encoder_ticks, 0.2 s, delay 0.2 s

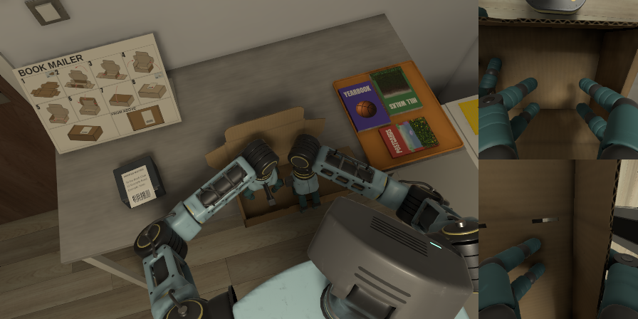R joints 29 19 -49 98 43 -109 -127, 375 -84 901, -19 -1 -98, -98 1 19, 46, tips 18 -29 129, 19 33 131, -19 35 132, -19 -26 130. L joints 49 19 -69 97 49 -98 -20, 427 32 942, 6 1 -100, -5 100 1, 50, tips 19 33 131, 19 -33 131, -19 -33 131, -19 33 131. Torso joints 813. Base. Camera 22 112 1977, 44 -4 -90, -26 -96 -9
2374,2265,1489,3162,2539,804,606,46,18,-29,129,19,33,131,-19,35,132,-19,-26,130,2607,2264,1263,3152,2603,933,1823,50,19,33,131,19,-33,131,-19,-33,131,-19,33,131,813,0,0,2048

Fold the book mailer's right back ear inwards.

2370,2262,1491,3134,2547,816,593,45,18,-32,131,19,29,131,-19,29,131,-19,-31,131,2574,2252,1235,3087,2565,1008,1800,50,19,33,131,19,-34,131,-19,-34,131,-19,33,131,812,0,0,2048
